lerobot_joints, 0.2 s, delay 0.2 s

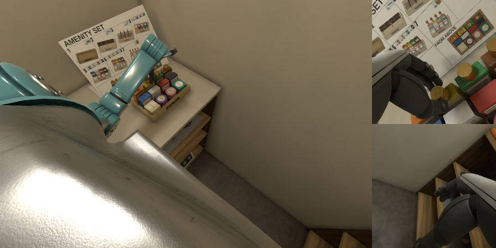R joints -46 -1 9 104 -21 -23 41, 138 -321 735, 0 0 -100, 88 -48 0, 96, tips 15 -12 123, 21 106 124, 4 106 125. L joints 13 30 8 99 -9 -107 74, 391 527 970, 0 0 -100, 1 -100 0, 23, tips 15 -27 124, 24 -65 125, 7 -65 125. Torso joints 431. Base. Head 40 58. Camera 85 44 1473, 40 34 -85, 65 -76 0
{"right_j1.pos": -45.7, "right_j2.pos": -1.1, "right_j3.pos": 9.0, "right_j4.pos": 103.9, "right_j5.pos": -21.1, "right_j6.pos": -22.9, "right_j7.pos": 40.7, "right_grip.pos": 100, "right_thumb_x.pos": 15.0, "right_thumb_y.pos": -12.0, "right_thumb_z.pos": 123.1, "right_index_x.pos": 21.2, "right_index_y.pos": 105.6, "right_index_z.pos": 124.2, "right_middle_x.pos": 4.1, "right_middle_y.pos": 106.3, "right_middle_z.pos": 125.3, "left_j1.pos": 13.1, "left_j2.pos": 30.2, "left_j3.pos": 8.4, "left_j4.pos": 99.4, "left_j5.pos": -8.7, "left_j6.pos": -106.6, "left_j7.pos": 74.2, "left_grip.pos": 24, "left_thumb_x.pos": 14.8, "left_thumb_y.pos": -27.3, "left_thumb_z.pos": 123.9, "left_index_x.pos": 23.8, "left_index_y.pos": -65.0, "left_index_z.pos": 125.4, "left_middle_x.pos": 6.8, "left_middle_y.pos": -65.2, "left_middle_z.pos": 125.4, "t1.pos": 431.0, "forward.pos": 0.0, "left.pos": 0.0, "turn_left.pos": 0.0, "pan.pos": 40.2, "tilt.pos": 58.2}

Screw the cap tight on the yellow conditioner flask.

{"right_j1.pos": -45.7, "right_j2.pos": -1.1, "right_j3.pos": 9.0, "right_j4.pos": 103.9, "right_j5.pos": -21.1, "right_j6.pos": -22.9, "right_j7.pos": 40.7, "right_grip.pos": 100, "right_thumb_x.pos": 15.0, "right_thumb_y.pos": -12.0, "right_thumb_z.pos": 123.1, "right_index_x.pos": 21.2, "right_index_y.pos": 105.6, "right_index_z.pos": 124.3, "right_middle_x.pos": 4.0, "right_middle_y.pos": 106.3, "right_middle_z.pos": 125.3, "left_j1.pos": -1.5, "left_j2.pos": 38.8, "left_j3.pos": 14.0, "left_j4.pos": 107.6, "left_j5.pos": 11.3, "left_j6.pos": -86.4, "left_j7.pos": 52.2, "left_grip.pos": 5, "left_thumb_x.pos": 16.1, "left_thumb_y.pos": -41.5, "left_thumb_z.pos": 120.1, "left_index_x.pos": 22.9, "left_index_y.pos": -57.6, "left_index_z.pos": 123.6, "left_middle_x.pos": 5.8, "left_middle_y.pos": -57.6, "left_middle_z.pos": 122.6, "t1.pos": 431.3, "forward.pos": 0.0, "left.pos": 0.0, "turn_left.pos": 0.0, "pan.pos": 40.1, "tilt.pos": 58.2}
